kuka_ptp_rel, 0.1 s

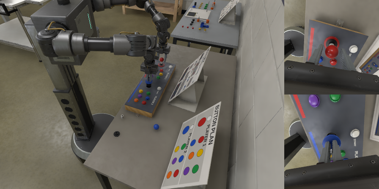R joints 88 -3 -114 81 -66 2 102, 504 -3 117, 0 0 -100, 96 -30 0, 8. L joints 94 22 -129 78 -54 10 -139, 591 261 110, 0 0 -100, 96 -29 0, 46. Torso joints 883. Base. Camera 540 -949 907, -7 71 -70, 100 8 -1

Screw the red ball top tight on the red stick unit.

R: PTP_REL {A1 -0.02, A2 -0.03, A3 -0.02, A4 -0.12, A5 0.01, A6 0.05, A7 -0.07}
R: GRIP(0.3)
L: PTP_REL {A1 0.17, A2 0.02, A3 0.04, A4 0.05, A5 -0.13, A6 0.13, A7 -0.01}
